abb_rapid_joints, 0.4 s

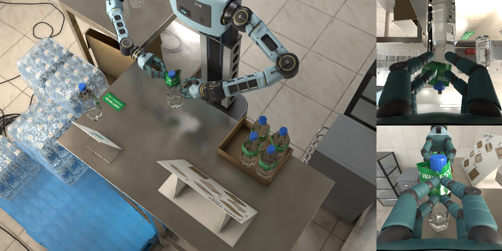R joints 33 56 -64 116 137 -34 0, 367 0 228, 1 98 -18, 100 -1 0, 0, tips 18 -6 133, 19 9 133, -19 8 134, -19 -7 134. L joints 56 78 -77 123 -53 46 17, 366 124 217, -2 -82 -57, 100 -2 0, 16, tips 19 16 131, 19 -16 131, -19 -16 131, -19 16 131. Torso joints 836. Base. Camera 1164 836 1840, -35 -31 -88, -59 80 -5
T_ROB_R: MoveAbsJ [33.1,56.3,-63.8,116.2,137.5,-34.0,0.5], vmax, fine, tool0;
T_ROB_R: g_MoveTo 0.0;
T_ROB_R: Set_thumb [18.4,-5.8,132.5];
T_ROB_R: Set_index [18.6,9.3,132.9];
T_ROB_R: Set_middle [-18.6,7.8,134.1];
T_ROB_R: Set_ring [-18.6,-7.4,133.9];
T_ROB_L: MoveAbsJ [56.1,77.7,-77.4,122.7,-53.3,45.7,16.6], vmax, fine, tool0;
T_ROB_L: g_MoveTo 15.6;
T_ROB_L: Set_thumb [18.7,16.0,130.8];
T_ROB_L: Set_index [18.6,-15.8,130.8];
T_ROB_L: Set_middle [-18.6,-16.1,131.1];
T_ROB_L: Set_ring [-18.6,15.9,131.0];
Set_torso [835.9];
Set_base [0.0,0.0,0.0];

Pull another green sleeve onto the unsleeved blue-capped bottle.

T_ROB_R: g_MoveTo 18.6;
T_ROB_R: Set_thumb [18.4,-17.8,130.7];
T_ROB_R: Set_index [18.6,16.8,131.4];
T_ROB_R: Set_middle [-18.6,17.1,130.8];
T_ROB_R: Set_ring [-18.6,-17.7,130.8];
T_ROB_L: g_MoveTo 15.9;
T_ROB_L: Set_thumb [18.7,16.1,130.8];
T_ROB_L: Set_index [18.6,-15.5,131.0];
T_ROB_L: Set_middle [-18.6,-16.2,131.1];
T_ROB_L: Set_ring [-18.6,16.1,131.0];
Set_base [-0.1,0.0,0.0];
